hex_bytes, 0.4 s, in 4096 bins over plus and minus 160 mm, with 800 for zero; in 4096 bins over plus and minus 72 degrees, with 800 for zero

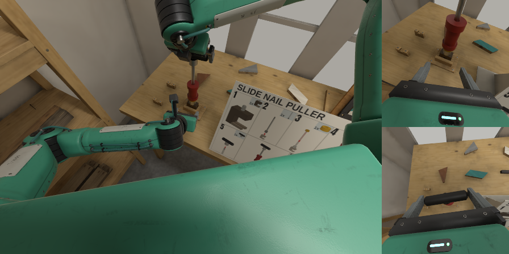R 9 331 461, 19 81 56, 95 0 -32, 110. L -18 525 366, 20 59 79, 97 -2 -23, 76. Base. Camera 632, 0 87 49, 100 0 0

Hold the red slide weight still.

8047FA7E680063C8020009FD82394A7C99AE8204F7800800800
